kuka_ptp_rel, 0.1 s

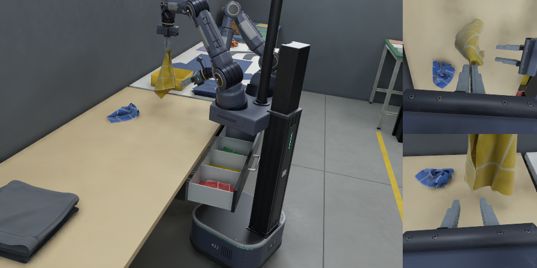R joints -33 54 6 129 24 -57 -27, 432 80 969, 76 41 -50, 47 -88 0, 35. L joints -20 37 0 66 -19 84 -46, 540 104 1151, 0 0 -100, -94 -35 0, 3. Torso joints 580. Base. Camera -880 1708 1633, 52 -74 -42, -79 -61 8

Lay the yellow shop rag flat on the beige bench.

R: PTP_REL {A1 0.22, A2 0.63, A3 -0.18, A4 -1.14, A5 -0.29, A6 0.53, A7 -0.15}
L: GRIP(4.9)
